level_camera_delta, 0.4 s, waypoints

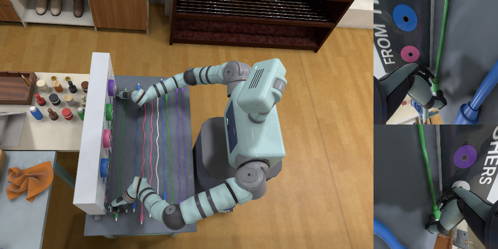R -182 1380 832, -1 76 65, -100 0 -2, 14, tips 14 21 90, 14 58 91, 6 36 62. L -153 1379 167, 1 75 -66, 100 0 1, 17, tips 14 -20 90, 13 -64 94, 5 -36 62. Base. Camera 1382, 11 90 43, 99 -12 0

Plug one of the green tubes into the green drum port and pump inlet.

R501501500500500500493t501505500i501495500m500500500 L495499499500500500492t500497500i502510498m500500500
